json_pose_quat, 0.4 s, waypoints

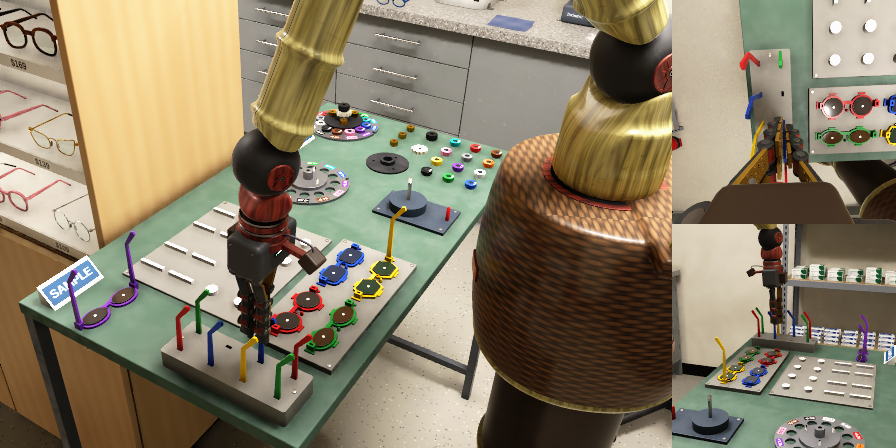R 534 212 94, 7 -4 -100, -42 -91 1, 3. Base. Camera 378 920 754, 6 -83 -55, -100 -9 3
{"arm": {"position": [0.534, 0.212, 0.094], "rotation": [0.012, 0.975, -0.217, 0.040], "gripper": 0.003}, "base": [0.000, 0.000, 0.000]}

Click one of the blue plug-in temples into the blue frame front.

{"arm": {"position": [0.532, 0.206, 0.149], "rotation": [0.012, 0.975, -0.217, 0.041], "gripper": 0.000}}
